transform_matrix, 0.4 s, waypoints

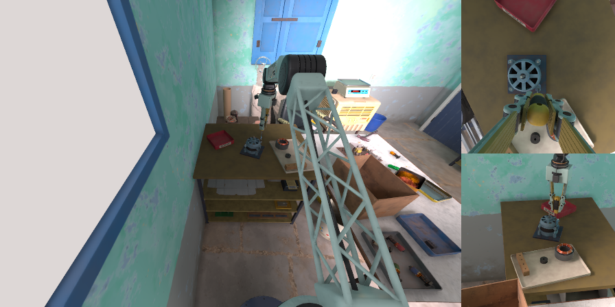R 1085 -12 219, 0 0 -100, 86 -51 0, 29. Base. Camera 64 211 837, 75 1 -66, 1 -100 0
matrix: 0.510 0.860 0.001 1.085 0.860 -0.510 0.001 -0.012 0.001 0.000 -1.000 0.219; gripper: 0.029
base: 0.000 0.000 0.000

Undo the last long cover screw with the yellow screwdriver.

matrix: -0.123 0.992 0.002 1.085 0.992 0.123 0.002 -0.012 0.002 0.002 -1.000 0.217; gripper: 0.000
